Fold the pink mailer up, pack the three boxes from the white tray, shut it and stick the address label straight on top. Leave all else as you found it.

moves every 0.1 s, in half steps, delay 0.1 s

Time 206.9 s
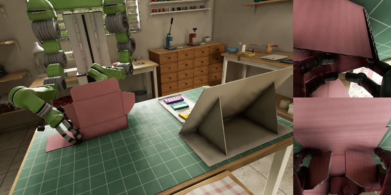C524 R404603409554582521463501593124t518428645i518568646m482576646r482420644e359566470 L456595429550570450572499570018t518519629i518484628m482486631r482513629e450569531

R499504504t500501500
Lt501500500
hold
hold
Rm500507497r500506503
Rm500511495r500508504 Lt500499500
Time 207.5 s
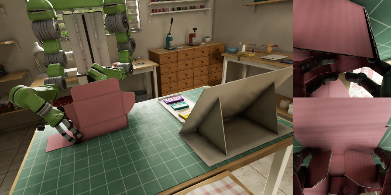C524 R404603409554582519463503593122t518430646i518568645m482575646r482420643e359567471 L456595429550570450572498570019t519519629i518485628m482486630r482513629e450569531

Rm500508496r500507504 Lm500500499
Rm500504498r500508504
Rm500497501r500509504 Lt500499500i500500501m500499500
Rm500496502r500510504
Rm500496502
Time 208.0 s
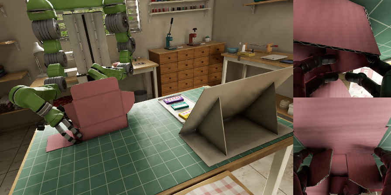C524 R404603409554582519463503593123t518430646i518568645m482583642r482423646e359567472 L456595429550570450572498570019t519519630i518484629m482486629r482513629e450569531

Li500500499
Rm500497502r500505501 Li500500499
Rm500495502r500503500
Rm500493503r500501499 Lt499499500
Rm500492503r500500499
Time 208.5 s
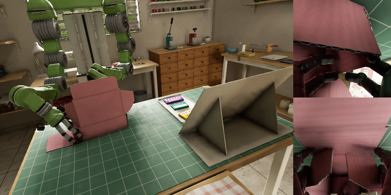C524 R404603409554582519463503593123t518430646i518568645m482580644r482424645e358567472 L456595429550570450572498570020t519519630i518483628m482486630r482513629e450569531

Rr500499500 Li500501500
Rr500502502
hold
R501508502497500499500
R501510502500500500500
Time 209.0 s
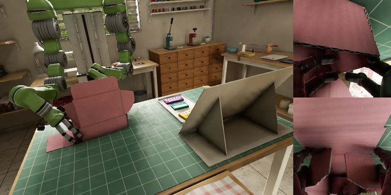C524 R404603409554582519462503593122t518430646i518568645m482576645r482422645e359567471 L456595429550570450572499570020t518519630i518483628m482486630r482513629e450569531

R501510502501500502500 Li500502500
R501510502501500502500
R501510502500500500500
Rm500504499r500501500
Rm500505498 Li500502499
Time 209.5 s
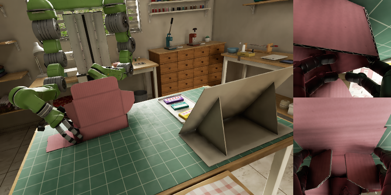C524 R404603409553582522462500593122t518430645i518568646m482576645r482422645e359566470 L456595429550570450572499570019t518519630i518484629m482486630r482513629e450569531

Rm500506498
Rm500504498r500502501 Lt501499499
Rm500502499
Rm500498501r500503502 Lt500498501i500499502m500502501r500499502
L500498500500506500500i500498502m500504501r500497502
L500496500500510500500
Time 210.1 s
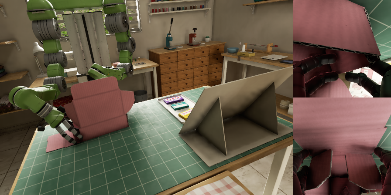C524 R404604409553582521462500593122t518430645i518568646m482583643r482422645e359566470 L456595429550570450572499570020t519519631i518483629m482487630r482513630e450569531

L500498500500508500500t500499500m500505500r500495500
L500500500m500500499r500495500
Lm500499500r500495500
Lt500497499i500501500m500502499r500499500
Lt500494497i500507497m500507497r500495497
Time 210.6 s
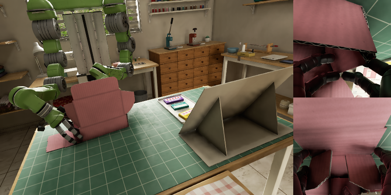C524 R404603409553582521463500593123t518430645i518568646m482582643r482422645e359566470 L456594429548570447575498566021t519519631i518481631m482488631r482507631e451569533

Lt500490495i500513494m500513493r500491493
Lt500489494i500515492m500516491r500487491
Li500510495
Lt500490494i500504499m500517490r500490494
Li500502500m500516490
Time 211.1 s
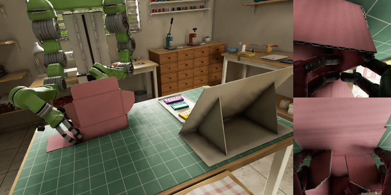C524 R404603409553582521463500593123t518430645i518568646m482582643r482422645e359566470 L456594429548570447575498566009t519516631i518491626m482489631r482505628e451569533

L503502501r500491495
L503506501
L503510501
L503516501
L503520501
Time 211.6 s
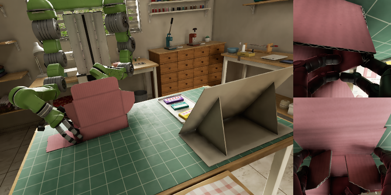C524 R404603409553582521463500593123t518430645i518568646m482582643r482422645e359566470 L456594429548570446576498565009t519516630i518491627m482488631r482504628e451569533

Rm500495502r500502500 L503524501i500501500m500517489r500492496
Rr500501500 L503528501i500504497m500517491r500491495
L501530502
Rm500496501r500503500 L501532502
Ri500496502r500505502
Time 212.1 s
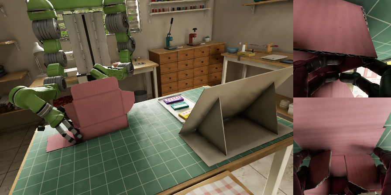C524 R404603409553582522462500593122t518429645i518567646m482579644r482421644e359566470 L456595429548569446576499565007t519515629i518492626m482487630r482503626e451569533

Rr500507503
Lt500491496i500503499r500495499
hold
hold
L501524504t500489495i500505498m500519491r500493497
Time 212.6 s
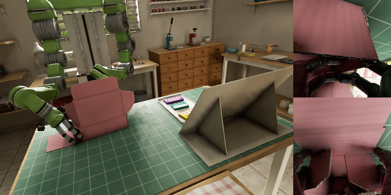C524 R404603409553582522462500593122t518429645i518567646m482577644r482422645e359566470 L456595429548569445576499565007t519516629i518493625m482488629r482501625e451569533

L501518504t500486493i500509495m500523487r500489494
L501514504t500486492m500524486
L501510504i500510494r500489493
hold
L501510502
hold
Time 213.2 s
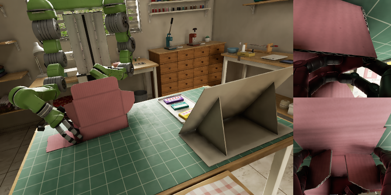C524 R404603409553582521462500593123t518429645i518568646m482578644r482423645e359566470 L456595429547570446576498565007t519516630i518493626m482488630r482500625e451569533

hold
Rm500495503r500500501
hold
Rm500495503r500501501
Rm500495503r500504501
Rm500495503
Rm500493504
hold
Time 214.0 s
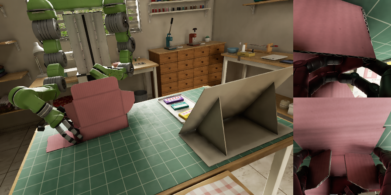C524 R404603409553582522462500593123t518429645i518568646m482577645r482421645e359566470 L456595429548570446576498565007t519516630i518493626m482488630r482500625e451569533

hold
hold
hold
L501516502
L501522502
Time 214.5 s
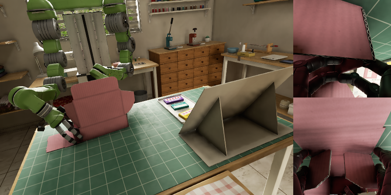C524 R404603409553582522462500593123t518429645i518568646m482576647r482422645e359566469 L456595429548570446576498565007t519516630i518493626m482488630r482500625e451569533

L501526502
L501530502
L501534504
L503536503
hold
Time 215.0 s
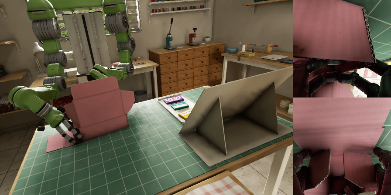C524 R404603409553582522462500593122t518428645i518567646m482575647r482421644e359566469 L456595429548569445576499565006t519516629i518493625m482488630r482500624e451569533

Lr500489494
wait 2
L501526504t500493496i500505497m500513494r500494497
L501516504t500501500i500501500m500501500r500499500
L501510504i500499500m500499500r500501500
L501504504t500501500i500498500m500499500r500502500
